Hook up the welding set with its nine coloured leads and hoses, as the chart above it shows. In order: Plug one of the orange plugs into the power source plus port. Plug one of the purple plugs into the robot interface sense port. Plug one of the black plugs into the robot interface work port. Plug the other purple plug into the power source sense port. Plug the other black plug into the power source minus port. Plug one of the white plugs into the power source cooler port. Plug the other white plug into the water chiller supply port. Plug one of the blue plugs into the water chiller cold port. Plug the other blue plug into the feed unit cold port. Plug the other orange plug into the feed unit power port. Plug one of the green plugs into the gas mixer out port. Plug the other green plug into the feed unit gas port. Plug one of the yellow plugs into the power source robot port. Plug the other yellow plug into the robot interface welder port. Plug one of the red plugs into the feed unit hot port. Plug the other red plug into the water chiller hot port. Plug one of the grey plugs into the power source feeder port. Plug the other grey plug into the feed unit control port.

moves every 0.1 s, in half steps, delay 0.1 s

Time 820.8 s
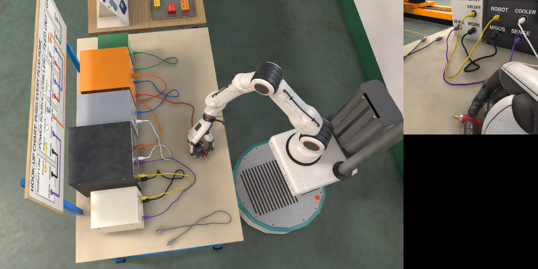C568 R515919396524582449410500457000t524551655i526580657m509561597r486557587l470557578e570779424

R500458500i502492496m500500496r500501496l500501497
R502466498t502508497m500500496r500501496l500501497
R502484498t502509496i502491495m500501497r500501496l500501497
Ri501492495m500501497
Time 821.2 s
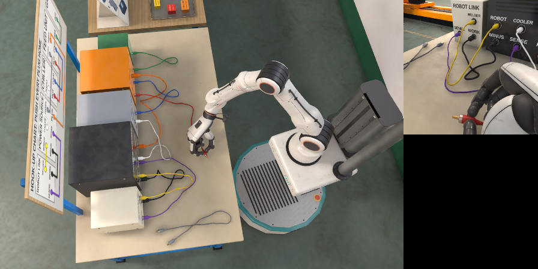C568 R515912396524583449409500458000t524551655i526580657m509561592r486558583l470558575e574774422

Rt501507497i500493496m500502498r499502498l500501498
Rm500502498
R497486504500506500500t502508496i502492496r499502499
R492462509500516500500t502509496
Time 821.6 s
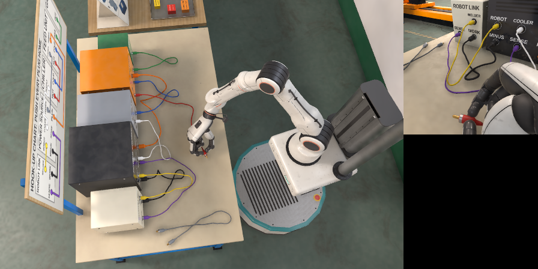C568 R514912396524582449409500458000t524551655i526580657m509564589r486560580l469560572e574774422

R480442516502532500500t502510495i502491495
R468432526504546501500
R459434533504556501500t502512495i502489494
R454444536504558501500t502514494i502487493
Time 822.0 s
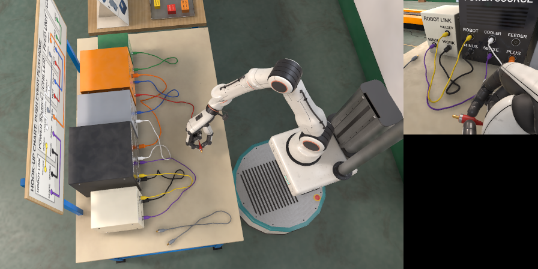C568 R508899401509583445401500485000t524551654i526580657m509564589r486560580l469560572e583765418

R448454537506558499500t502516492i502485491
R444464538506558499500t503517491i503483490
R442474535506558501500t503519490i504481489
R442482535506558501500
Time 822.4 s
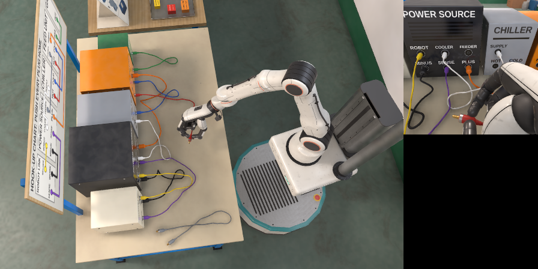C568 R495890410485585449404500528000t525552655i528580657m509564589r486560580l469560572e593757411

R449492533504552499500t503520490i502480488
R458498526504542499500i503480488
R463502521504534499500
R468502518504528499500
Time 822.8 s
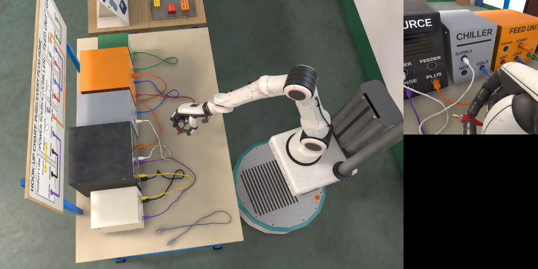C568 R484889417470586458420501560000t524552655i526580657m509564589r486560580l469560572e593755406

R472504517504526499500
R475504515504522501500
R477506514504520501500
R477508514504520499500
